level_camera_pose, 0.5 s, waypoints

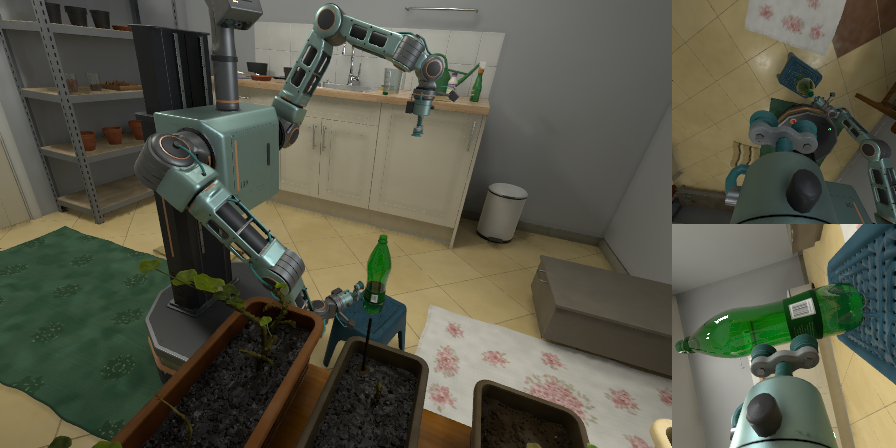R 137 721 930, 76 -2 66, 1 100 1, 40. L 273 197 1065, 0 100 0, -38 0 -93, 40. Camera 1088, 3 45 89, 100 -7 0
R534680483576498566501600501040 L568549516500600500462500407040

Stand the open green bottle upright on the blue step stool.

R521678484561497579501600502040
